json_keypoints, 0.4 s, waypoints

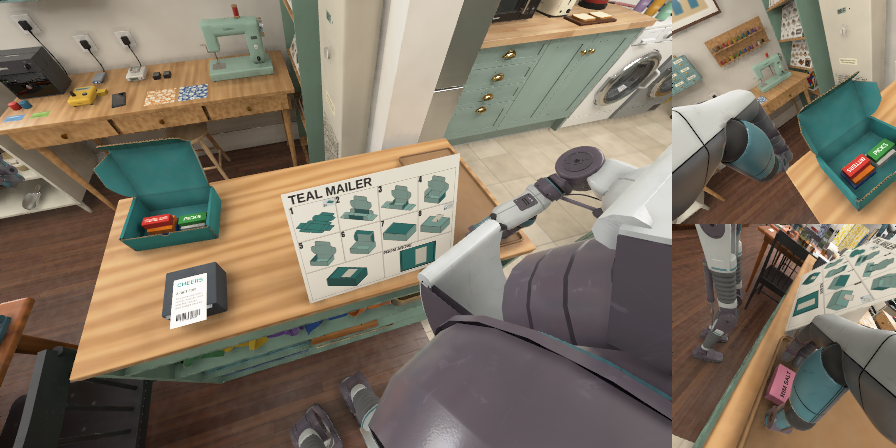R 135 -624 30, 1 4 -100, 36 93 4, 78, tips 21 9 153, 30 107 154, 6 108 154. L 785 296 281, 3 -25 -97, -78 61 -18, 0, tips 15 -53 152, 26 -61 154, 9 -56 78. Base. Head -36 56. Camera 99 -41 647, 45 -33 -83, -58 -81 0
{"right": {"points": [134.2, -627.9, 150.4, 117.8, -669.4, 28.6, 152.9, -577.6, 32.3], "thumb": [21.4, 8.6, 153.2], "index": [29.6, 107.2, 154.4], "middle": [6.1, 107.6, 154.3]}, "left": {"points": [781.4, 325.5, 397.1, 776.9, 302.0, 279.0, 792.4, 289.9, 282.5], "thumb": [14.9, -53.0, 151.7], "index": [25.6, -61.4, 154.1], "middle": [9.0, -55.6, 78.5]}, "base": [0.0, 0.0, 0.000], "head": [-0.621, 0.977]}

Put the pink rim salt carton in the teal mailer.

{"right": {"points": [134.0, -627.7, 147.5, 119.4, -665.0, 26.0, 151.2, -582.0, 29.2], "thumb": [21.4, 15.6, 153.2], "index": [29.6, 101.2, 154.4], "middle": [6.1, 102.6, 154.3]}, "left": {"points": [781.3, 325.5, 397.2, 776.8, 302.1, 279.1, 792.3, 289.9, 282.7], "thumb": [25.6, -85.6, 136.6], "index": [32.1, -30.6, 137.6], "middle": [9.0, -55.6, 78.4]}, "base": [-0.1, 0.0, 0.000]}
